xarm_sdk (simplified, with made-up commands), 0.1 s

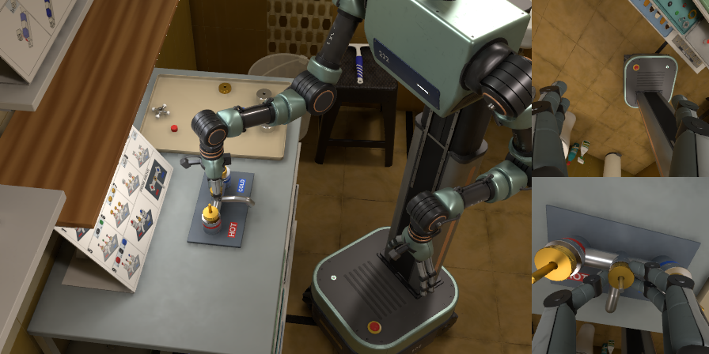R 538 -206 930, 0 0 -100, -41 -91 0, 22, tips 0 -21 145, 12 18 146, -12 18 146. L 243 249 896, -1 -2 -100, -7 -100 2, 126, tips 0 75 145, 12 -74 147, -12 -74 147. Base. Camera 996 778 2244, -34 -55 -76, -84 54 -1
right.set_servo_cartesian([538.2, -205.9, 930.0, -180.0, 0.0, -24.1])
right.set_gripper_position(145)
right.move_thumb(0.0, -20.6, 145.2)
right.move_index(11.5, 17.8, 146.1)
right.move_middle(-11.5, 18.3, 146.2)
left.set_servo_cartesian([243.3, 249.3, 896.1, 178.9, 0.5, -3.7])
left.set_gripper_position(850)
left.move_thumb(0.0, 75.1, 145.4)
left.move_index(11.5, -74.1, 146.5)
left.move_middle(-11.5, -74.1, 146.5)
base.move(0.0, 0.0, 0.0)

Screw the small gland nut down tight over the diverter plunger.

right.set_servo_cartesian([538.5, -206.4, 931.0, -180.2, -0.4, -32.1])
right.set_gripper_position(45)
right.move_thumb(0.0, 8.5, 130.6)
right.move_index(11.5, -3.7, 136.5)
right.move_middle(-11.5, -3.7, 136.3)
left.set_servo_cartesian([243.1, 249.2, 896.2, 178.9, 0.4, -3.8])
base.move(-0.1, -0.1, 0.0)
